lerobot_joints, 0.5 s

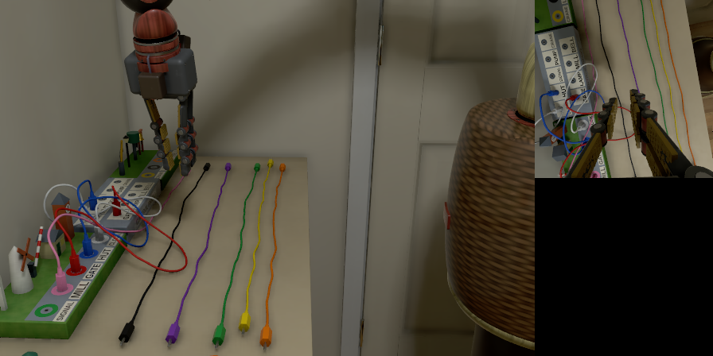R joints -17 23 41 68 -15 53 -61, 650 129 150, 0 -22 -97, -100 3 0, 21. Torso joints 249. Base. Camera 342 902 433, 19 -91 -36, -98 -20 -1
{"j1.pos": -17.1, "j2.pos": 22.7, "j3.pos": 41.1, "j4.pos": 67.8, "j5.pos": -15.5, "j6.pos": 53.0, "j7.pos": -61.4, "grip.pos": 16, "t1.pos": 249.4, "forward.pos": 0.0, "left.pos": 0.0, "turn_left.pos": 0.0}

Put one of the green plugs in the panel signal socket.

{"j1.pos": -4.4, "j2.pos": 15.2, "j3.pos": 44.7, "j4.pos": 74.8, "j5.pos": 3.1, "j6.pos": 43.0, "j7.pos": -47.9, "grip.pos": 16, "t1.pos": 249.4, "forward.pos": 0.2, "left.pos": 0.0, "turn_left.pos": 0.0}
